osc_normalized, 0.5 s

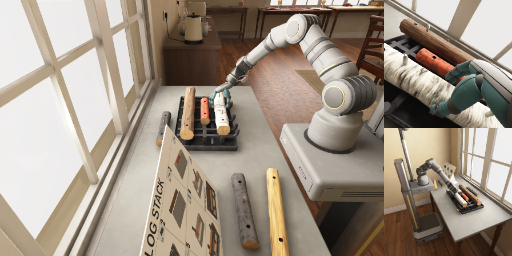R 379 -350 873, 1 33 -94, 100 -1 1, 55, tips 12 4 104, 17 72 105, 3 72 106. Base. Camera 488 584 1373, 2 -83 -56, -100 -2 -1

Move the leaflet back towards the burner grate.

[0.103, 0.163, 0.677, -0.016, 0.002, -0.001, -0.41, 0.006, 0.009, 0.000, 0.000, 0.000, 0.000, 0.000, 0.000, 0.000, 0.000, 0.000, 0.000]
